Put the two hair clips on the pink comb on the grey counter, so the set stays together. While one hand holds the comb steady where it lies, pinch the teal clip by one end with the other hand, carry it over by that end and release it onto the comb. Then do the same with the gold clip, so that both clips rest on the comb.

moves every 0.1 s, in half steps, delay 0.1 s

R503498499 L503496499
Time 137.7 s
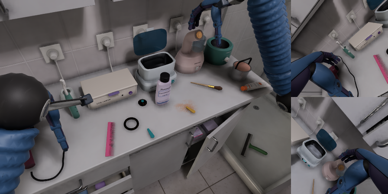C548 R555586405500600500449500586116t515473639i523611642m506611642r489611637e642627365 L443606319500600500551500414116t515527639i523389642m506389642r490388637e423615198

Ri499500500m500498500
Ri497500500m499475498r500488501
R503496499i495500500m499442479r499450491
Ri494500500m500432453r500428464
Ri495500500m501453449r502438437
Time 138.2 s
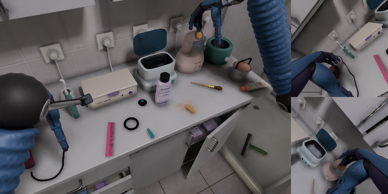C548 R555586405500600500449500586100t515473639i519611642m505566631r489577634e642627365 L443606319500600500551500414116t515527639i523389642m506389642r490388637e423615198

Rm502481462r502471445
hold
Rm500499492r501500491
Rt505502501i502500500m500500497
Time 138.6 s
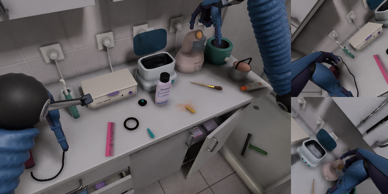C548 R555586405500600500449500586085t515473639i515611642m507534583r491532572e642627366 L443606319500600500551500414116t515527639i523389642m506389642r490388637e423615198

Rt504508503i509489502
Rt499506501i508489502
Rt494506500i505490501
Rt494509502i500493499
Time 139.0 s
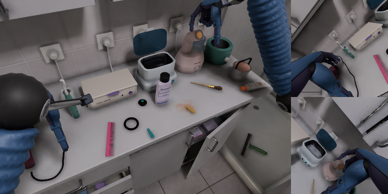C548 R555586405500600500449500586073t517480641i523601644m507534581r491531571e642627366 L443606319500600500551500414116t515527639i523389642m506389642r490388637e423615198

Rt497511504i500494499
Rt500511504i500494499
Rt501510503i500495499
Rt501510502
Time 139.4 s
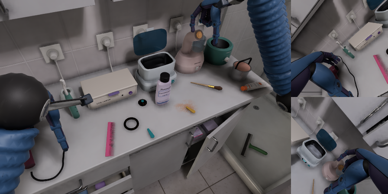C548 R555586405500600500449500586057t513491644i523593643m507534581r491531571e642627366 L443606319500600500551500414116t515527639i523389642m506389642r490388637e423615198

Rt501510502
Rt501510502
Rt501509501
Rt502512500
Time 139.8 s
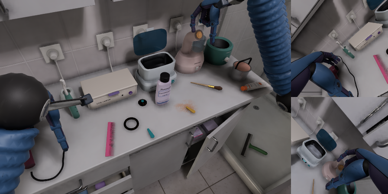C548 R555586405500600500449500586044t514503647i523591642m507534581r491531571e642627366 L443606319500600500551500414116t515527639i523389642m506389642r490388637e423615198

Rt502513500
Rt503518499
Rt503522499
R506494499t503523498
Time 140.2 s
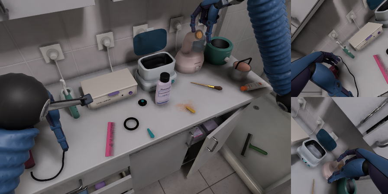C548 R555586405500600500449500586029t518519647i523591642m507535580r491531571e642627366 L443606319500600500551500414116t515527639i523389642m506389642r490388637e423615198

Rt502524497
Rt502521496
hold
hold
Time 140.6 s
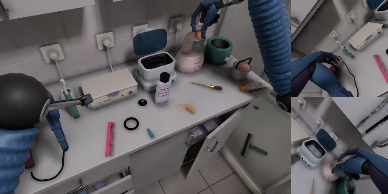C548 R555585405500600500449500586001t521547643i523591642m507535581r491531571e642627366 L443606319500600500551500414116t515527639i523389642m506389642r490388637e423615198

Rt500502500 Lt501500500i500499500
Lt518487504i501490497m500495500r500499500
Lt556452499i502476490m500478498r499488498
Lt571414479i503465480m499464493r497477494
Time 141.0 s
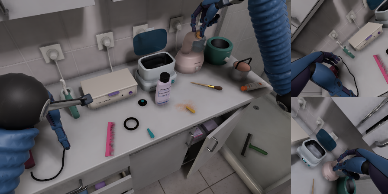C548 R555585405500600500449500586000t521551643i523591642m507534581r491531571e642627366 L443606319500600500551500414116t526520641i524383641m506386642r489388637e423615198

Lt546390453i503466477m498455484r495467488
Lt497401448i502476481m498466482r494463479
Lt476440466i501487488m499481486r495476484
Lt484480489i500495495r497488489
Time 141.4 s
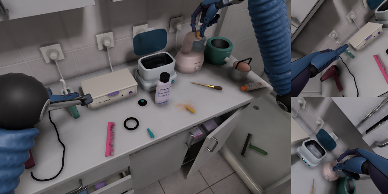C548 R555585405500600500449500586000t521551643i523591642m507534581r491531571e642627366 L443606319500600500551500414042t583396592i527343615m504336625r484345620e423615198

Lt495500503i495509509m500511508r499500500
Lt493518512i488553533m499561525r501529519
Lt480534514i488591534m500616499r506595518
Lt466548506i493590519m502613457r509622471
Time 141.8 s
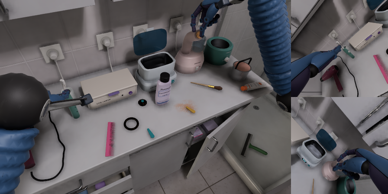C548 R555585405500600500449500586000t521551643i523591642m507534581r491531571e642627366 L443606319500600500551500414008t567395595i518372637m503373643r483359629e423615198

Lt462548494i500563499m504566437r507589436
Lt471534491r504533440
Lt485518493i501511497r501503474
Li500504499m500500496
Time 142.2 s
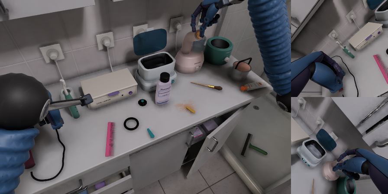C548 R555585405500600500449500586000t521551643i523591642m507534581r491531571e642627366 L443606319500600500551500414000t524451592i515454644m507465583r491469572e423615198

R500496496 Lt498502498i500504499m500500497r500500498
R492496486e504494505 L507500500
R480496471500498500500e508486510 L514504500
R467496455500488500500e518476516 L520510498503502502500
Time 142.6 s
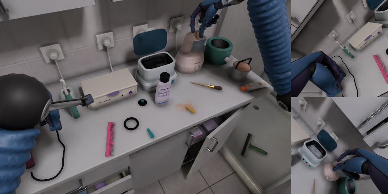C548 R553585403500600500448500586000t521551643i523591642m507534581r491531571e642626366 L443606320500600500551500414000t522453590i515457643m507465580r491469571e423615198

R458496443501476503500e525466520 L524512496508506503500
R457500437501468503500e531462522 L527514495510508504500
R457504440499464502500e533460523 L528514496511508505500
R502498501499500502500 L499492502498498499500
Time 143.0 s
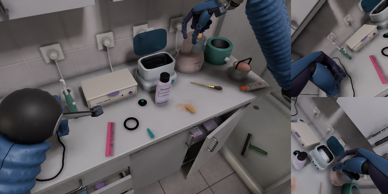C548 R546585394500600501439499579000t522551643i523591642m507534581r491531571e646621370 L448610319498600505548505412000t522453590i515457643m507465580r491469570e425618194

hold
hold
hold
R502496497 L502496497
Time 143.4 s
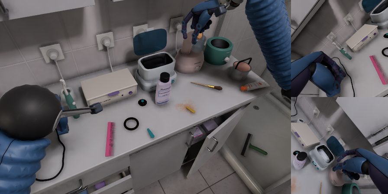C548 R546586394500600500439500579000t522551643i523591642m507534581r491531571e646621370 L447609320499600503549503413000t522453590i515457643m507465580r491469570e425617195

hold
R495496492501494498500
R478496479504480498500e500488507
R456498458507462497500e503476514
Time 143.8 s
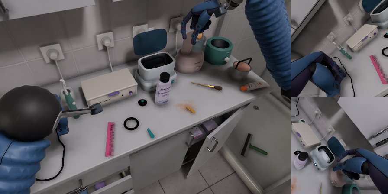C548 R545585393501600501436500577000t522551643i523591642m507534581r491531571e645621370 L447609319499600503549503413000t522453590i515457643m507465580r491469570e425617195

R439502436507446497500e502464520
R501500498500500500500
R501500498
hold
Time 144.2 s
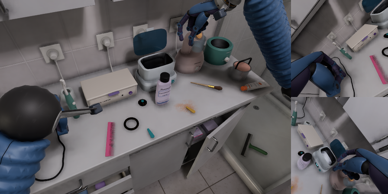C548 R543586391501600502432499574000t522551643i523591642m507534581r491531571e645619370 L447609319499600503549503413000t522453590i515457643m507465580r491469570e425617195

hold
hold
hold
Re476524485
Re455540474
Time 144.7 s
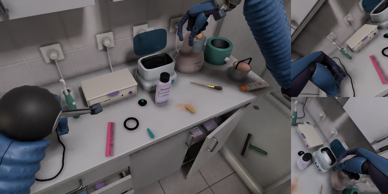C548 R543585391501600502432499574000t522551643i523591642m507534581r491531571e645619371 L447609319499600503549503413000t522453590i515457643m507465580r491469570e425617195

Re448544470
Re450540471
Re463528479
hold
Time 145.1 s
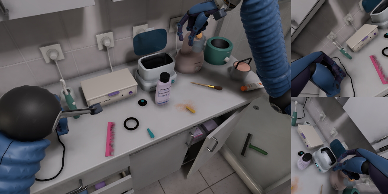C548 R543585391501600502432499574000t522551643i523591642m507534581r491531571e635627365 L447609319499600503549503413000t522453590i515457643m507465580r491469570e425617195

hold
R474500470500498500500e510480514 L510500499503502502500
R444506439500496500500e517458530 L517506496510506504500
R430508420501494503500e514444537 L525514494516512505500
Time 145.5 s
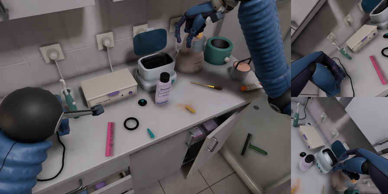C548 R539586387501600502432499573000t522551643i523591642m507534581r491531571e634627365 L448609319498600505548505413000t522453590i515457643m507465580r491469570e425618195

R426510415501492503500e507440538 L535522494520514506500
R426510415499488502500e498434537 L541526495524518508500
R426510418498484503500e489434533 L546526494527520510500
R431510421498482503500e469464516 L549530493529520511500
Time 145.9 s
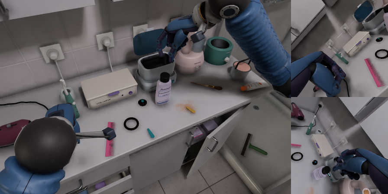C548 R523589370501600503427498568000t522551643i523591642m507534581r491531571e635614373 L454614319495598521537521410000t522453590i515457643m507465580r491469570e427621185

R437510427500480504500e450496497 L548532495530520509500
R442508435500480504500e446512488 L545530495530520509500
R451506443498482503500e454512487 L545530493528520508500
R460502454498484503500 L542528493525518509500
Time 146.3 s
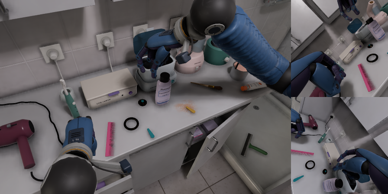C548 R509592355498600503418497557000t522551643i523591642m507534581r491531571e626610374 L464621319493591542522542412000t522453590i515457643m507465580r491469570e433627170

R469502464500486504500 L539524494524516508500
R479502473501490503500 L531518496518514505500
R486500482499492502500 L521512497512510503500
R492498490
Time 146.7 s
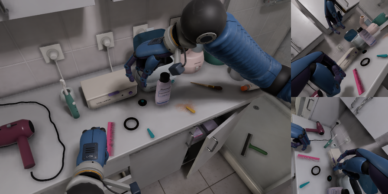C548 R502592348497600502413496549000t522551643i523591642m507534581r491531571e620611372 L471626319494583555510556418000t522453590i515457643m507465580r491469570e440632159

L504500500
L502498501502500501500
hold
hold
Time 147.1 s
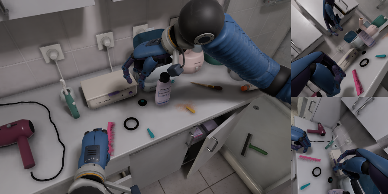C548 R501593347496600502412496548000t522551643i523591642m507534581r491531571e618611372 L472627319494582557508558419000t522453590i515457643m507465580r491469570e441632158

hold
L503496499
hold
L506494499
hold
L503494499
hold
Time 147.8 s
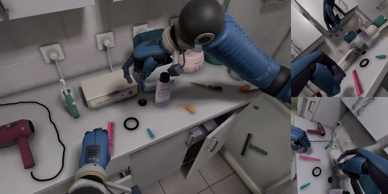C548 R502593347496600502412496548000t522551643i523591642m507534581r491531571e618611372 L472626319494582557508558419000t522453590i515457643m507465580r491469570e441633158

hold
L503498499
R503498499
Re505496496 L503498499e504494498
Re509492494 Le508488495
Re511490493 L503496499e510486495
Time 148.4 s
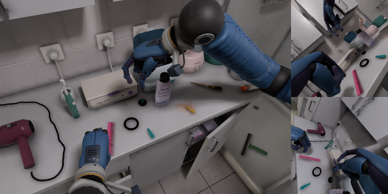C548 R501593347496600502412496548000t522551643i523591642m507534581r491531571e619611372 L472626319494582557508557419000t522453590i515457643m507465580r491469570e441632158

R504502498e513492491 Le511486493
Re514488490 Le513484491
Re515484488 Le515480491
Re517482487 L503500499e517478492
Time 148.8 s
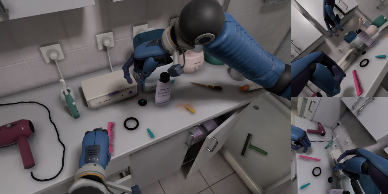C548 R502593347496600502412496548000t522551643i523591642m507534581r491531571e622608370 L472626319494582557508558419000t522453590i515457643m507465580r491469570e443629156

Re518480486 Le518476490
R503500499e518480486 Le518474490
Re518478486 Le518472490
Re518478486 Le520474491
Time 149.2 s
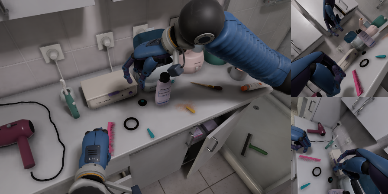C548 R502593347496600502412496548000t522551643i523591642m507534581r491531571e625604368 L472626319494582557508558419000t522453590i515457643m507465580r491469570e447624154

Re518478486 Le519474493
Re516478486 Le519474493
R503498499e516478486 Le518474495
Re516478486 Le518472495
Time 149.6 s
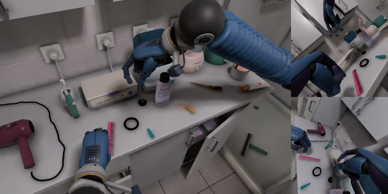C548 R502593347496600502412496548000t522551643i523591642m507534581r491531571e629598365 L472626319494582557508558419000t522453590i515457643m507465580r491469570e451618152

Re516476486 L503496499e518472495
Re516476486 Le519472496
Re516476486 Le519472496
Re513476487 Le519472496
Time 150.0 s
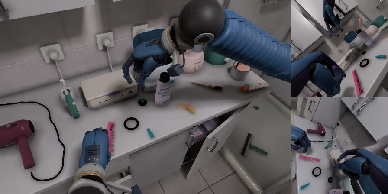C548 R502593347496600502413496548000t522551643i523591642m507534581r491531571e634592362 L472626319494582557508558419000t522453590i515457643m507465580r491469570e456610150

Re513476487 Le518472497
R503496499e513476487 Le518472497
Re512474489 Le517472499
Re509480489 L501496498e514476500
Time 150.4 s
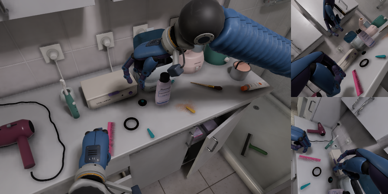C548 R502593347496600502412496548000t522551643i523591642m507534581r491531571e636588360 L472626319494582557508558419000t522453590i515457643m507465580r491469570e459606149

Re507486493 Le510482499
Re503490495 Le506490502
Re502492497 Le505492503
R503494499 L503494499
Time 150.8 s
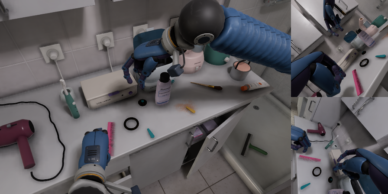C548 R502593347496600502412496548000t522551643i523591642m507534581r491531571e638584359 L472626319494582557508558419000t522453590i515457643m507465580r491469570e461602148

hold
hold
hold
hold
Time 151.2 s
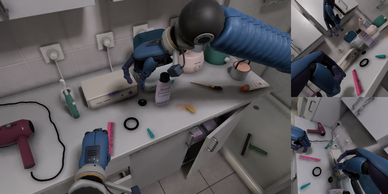C548 R502593347496600502412496548000t522551643i523591642m507534581r491531571e638583358 L472627319494582557508558419000t522453590i515457643m507465580r491469570e462601148

hold
hold
Re492524479
Re482554453
Re476570437
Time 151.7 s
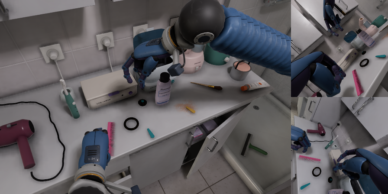C548 R502593347496600501412496548000t522551643i523591642m507534581r491531571e638585357 L472626319494582557508558419000t522453590i515457643m507465580r491469570e462601148

Re472570432
Re468566430
Re465562428
Re461560426
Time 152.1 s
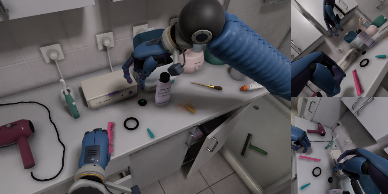C548 R502593347496600501412496548000t521551643i523591642m507534581r491531571e632599343 L472626319494582557508558419000t522453590i515457643m507465580r491469570e462601148

Re459556422
Re456550420
Re454544419
Re452540418
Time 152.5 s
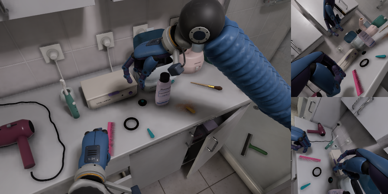C548 R502593347496600501412496548000t521551643i523591642m507534581r491531571e624612327 L472626319494582557508558419000t522453590i515457643m507465580r491469570e462601148

Re449536416
Re447530415
Re445524415
R501496498503500499500e443518414
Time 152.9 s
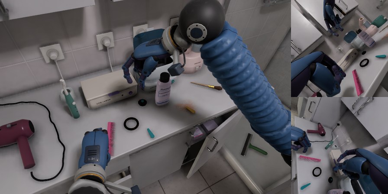C548 R502593347496600501412496548000t521551643i523591642m507534581r491531571e614619309 L472626319494582557508558419000t522453590i515457643m507465580r491469570e462601148

Re451514424
R503496499
hold
L503496502
